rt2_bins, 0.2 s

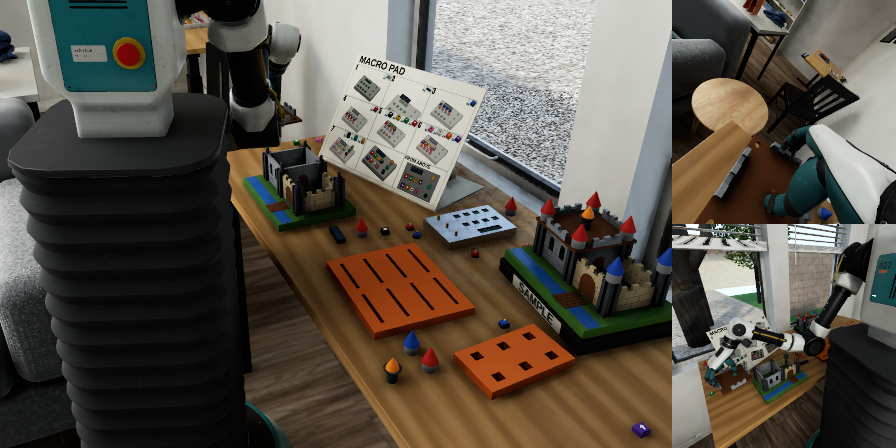R 551 -230 153, 0 0 -100, 90 44 0, 63, tips 15 7 124, 24 85 125, 6 85 125, -10 42 56, -22 42 51. Base. Camera -1069 -290 728, 86 -7 -50, -8 -100 0

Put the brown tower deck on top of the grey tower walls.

0 95 115 130 128 130 123 126 128 128 128 128 128 128 128 128 128 128 128 128 128 128 128 128 128 128
